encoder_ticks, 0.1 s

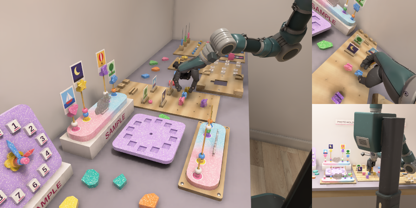R joints -23 28 6 126 1 -73 47, 380 -320 874, 4 -1 -100, 84 -55 4, 28, tips 15 26 124, 24 69 126, 7 68 125, -10 40 66, -21 39 59. Torso joints 802. Base. Camera 669 381 1255, -20 -83 -52, -97 23 1
1791,2363,2113,3480,2055,1215,2577,28,15,26,124,24,69,126,7,68,125,-10,40,66,-21,39,59,802,0,0,2048

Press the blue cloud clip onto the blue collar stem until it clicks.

1790,2347,2102,3449,2031,1245,2586,28,15,26,124,24,69,126,7,69,125,-10,41,66,-21,39,59,802,0,0,2048
